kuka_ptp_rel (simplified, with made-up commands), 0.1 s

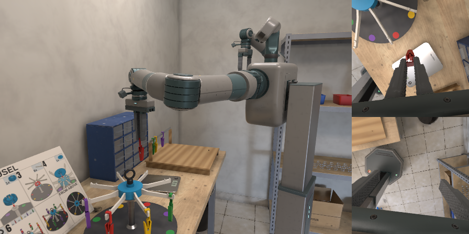R joints 134 68 -85 126 -46 114 -111, 337 -352 548, 0 0 -100, 0 -100 0, 128. L joints 103 92 -97 118 93 -96 120, 405 549 287, 0 -1 -100, 100 7 0, 15. Torso joints 896. Base. Camera -336 1221 571, 62 -76 -19, -78 -63 0

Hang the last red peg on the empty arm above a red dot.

R: PTP_REL {A1 0.05, A2 -0.09, A3 0.01, A4 -0.18, A5 0.04, A6 0.09, A7 -0.03}
L: PTP_REL {A1 0.49, A2 1.14, A3 -1.05, A4 -0.66, A5 -0.65, A6 0.23, A7 2.46}
L: GRIP(0.0)
SET_torso({t1 -1.1})
